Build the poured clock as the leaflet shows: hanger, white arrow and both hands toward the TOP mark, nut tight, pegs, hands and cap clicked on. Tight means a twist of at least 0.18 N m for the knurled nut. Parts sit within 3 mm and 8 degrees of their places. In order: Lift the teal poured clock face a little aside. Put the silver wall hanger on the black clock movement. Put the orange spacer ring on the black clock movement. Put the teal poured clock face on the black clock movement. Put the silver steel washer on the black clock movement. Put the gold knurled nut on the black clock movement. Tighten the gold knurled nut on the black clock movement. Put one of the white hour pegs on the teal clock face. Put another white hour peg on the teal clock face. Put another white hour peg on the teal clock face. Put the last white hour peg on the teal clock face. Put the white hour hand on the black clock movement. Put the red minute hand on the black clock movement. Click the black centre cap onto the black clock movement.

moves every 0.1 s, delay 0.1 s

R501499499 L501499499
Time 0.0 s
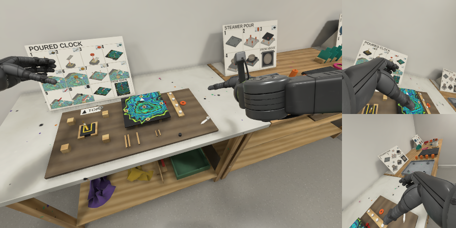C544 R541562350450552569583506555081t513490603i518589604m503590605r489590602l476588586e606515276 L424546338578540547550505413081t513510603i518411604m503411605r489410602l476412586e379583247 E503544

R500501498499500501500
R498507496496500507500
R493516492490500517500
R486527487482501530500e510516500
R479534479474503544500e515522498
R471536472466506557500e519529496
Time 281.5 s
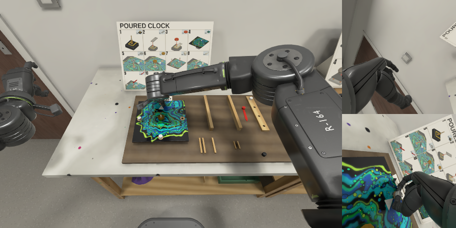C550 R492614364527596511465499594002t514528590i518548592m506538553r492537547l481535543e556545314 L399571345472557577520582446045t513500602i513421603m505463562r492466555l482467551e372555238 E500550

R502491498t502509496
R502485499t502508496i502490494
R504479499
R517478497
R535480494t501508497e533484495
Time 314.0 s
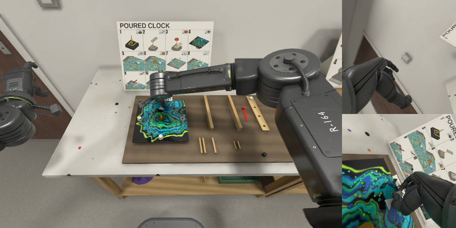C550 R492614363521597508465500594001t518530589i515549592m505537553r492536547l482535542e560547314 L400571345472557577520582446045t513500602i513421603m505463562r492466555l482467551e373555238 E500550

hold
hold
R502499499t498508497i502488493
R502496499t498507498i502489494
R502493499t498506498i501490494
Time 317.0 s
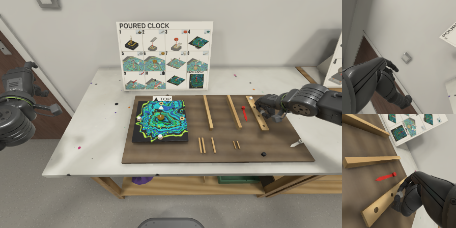C550 R594615349521597508465500594003t515528590i515548592m505538553r491536547l482535543e627549262 L399571346472557577520582446045t513500602i513421603m505463562r492466555l482467551e372555238 E500550

Rt500503499i501497499m500499502r500500501l500499501
Rr500499502
Rm500499503l501499502
hold
hold
hold
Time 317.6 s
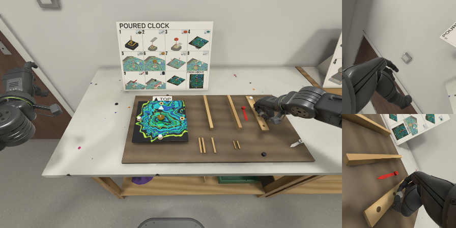C550 R594617349521597508465500594003t515528590i516549592m505537556r491535549l482534545e627549262 L399571346472557577520582446045t513500602i513421603m505463562r492466555l482467551e372555238 E500550

hold
R499499500
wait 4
R499500499
hold
R498501500
R498502500
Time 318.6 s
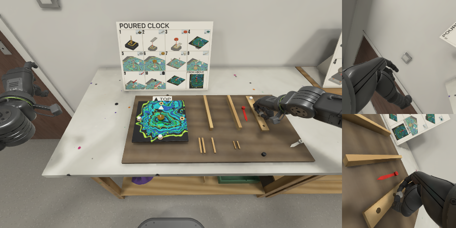C550 R593617349521597508465500594003t515528590i516549592m505537556r491535549l482534545e627549262 L399571346472557577520582446045t513500602i513421603m505463562r492466555l482467551e372555238 E500550

R498502500
R499502500
R500502499
R500503499
hold
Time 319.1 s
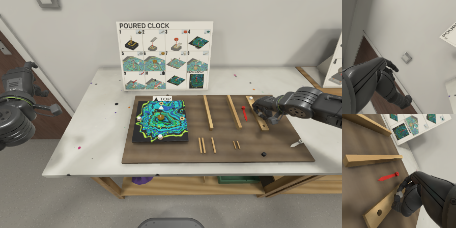C550 R593618350521597508465500594003t515528590i516549592m505537556r491535549l482534545e627549263 L399571345472557577520582446045t513500602i513421603m505463562r492466555l482467551e372555238 E500550

R500502499
R500502499
R500502499
R500502499
R500503499t501504498r500500501
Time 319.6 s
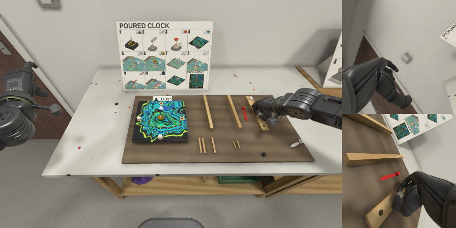C550 R593619350521597508465500594003t515528590i516549592m505537556r491535549l482534545e626550263 L399571346472557577520582446045t513500602i513421603m505463562r492466555l482467551e372555238 E500550

R500499499t501505498i500496499
Ri500496499m500500499r500500499
Rl500500499
hold
hold
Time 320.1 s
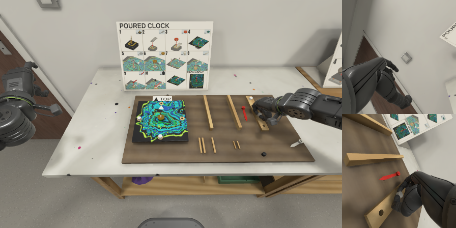C550 R593619350521597508465500594002t515528590i515549592m505537555r491535549l482534545e627550264 L399571346472557577520582446045t513500602i513421603m505463562r492466555l482467551e372555238 E500550

hold
Rt500502499i500498499
Rt500499500i500499500
Ri500501500
Rt500498500i500502500
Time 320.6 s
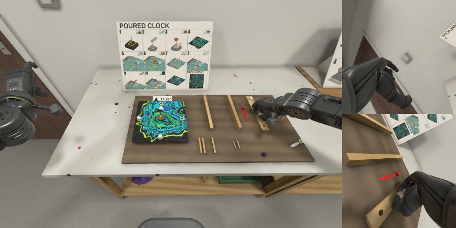C550 R593619350521597508465500594003t515527590i515549592m505537555r491535549l482534544e626550263 L399571346472557577520582446045t513500602i513421603m505463562r492466555l482467551e372555238 E500550

Rt500498500i500503500
Rt500497500i500503500
Rt499494500i499509499m500500503r500500502l500500501
Rt499497500i498509499m500500505r500500503
Ri499506499m500500505r500499503l500499504
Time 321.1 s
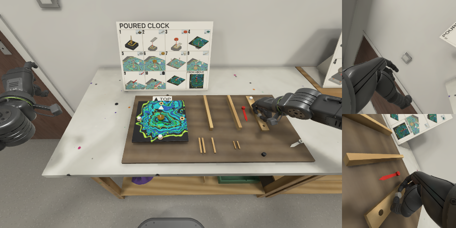C550 R593619350521597508465500594010t515523590i515553592m505537555r491535549l482534544e626550263 L399571346472557577520582446045t513500602i513421603m505463562r492466555l482467551e372555238 E500550

Ri500501500m500500504r500500502
Rm500500503r500500502l500500503
Rr500500502
R501496499499500503500i500499500l501500501
R502490499497500509500r500500502l501500501
